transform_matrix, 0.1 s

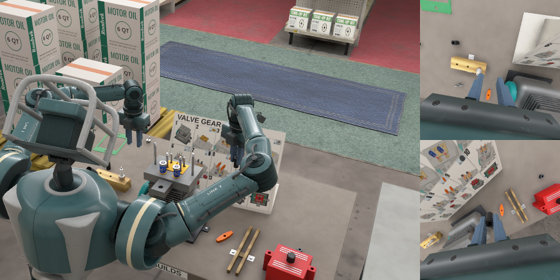R 530 -275 259, 1 0 -100, -35 -94 0, 15. L 553 123 196, 0 0 -100, 0 -100 0, 29. Base. Camera -722 -667 1165, 79 31 -54, 39 -92 5
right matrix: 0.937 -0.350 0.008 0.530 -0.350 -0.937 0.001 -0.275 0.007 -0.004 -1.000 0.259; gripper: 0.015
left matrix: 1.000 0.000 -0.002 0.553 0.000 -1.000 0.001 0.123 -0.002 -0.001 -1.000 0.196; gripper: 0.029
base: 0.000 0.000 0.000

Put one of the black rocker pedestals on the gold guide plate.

right matrix: 0.948 -0.319 0.008 0.520 -0.319 -0.948 0.001 -0.228 0.007 -0.003 -1.000 0.290; gripper: 0.000
left matrix: 1.000 0.001 -0.001 0.564 0.001 -1.000 0.003 0.165 -0.001 -0.003 -1.000 0.163
